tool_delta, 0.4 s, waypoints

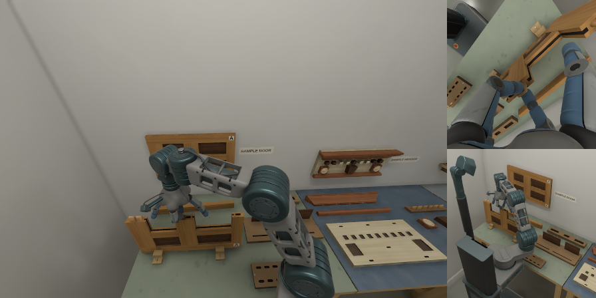R -168 511 361, -1 100 2, -5 -2 100, 0, tips 0 -7 155, 98 0 156, 0 12 157, -98 0 156. Base. Camera 783, 0 52 86, 100 0 0

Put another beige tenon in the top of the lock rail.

R499499525501499500500t500533472i500500500m500451448r500500500 B500500500
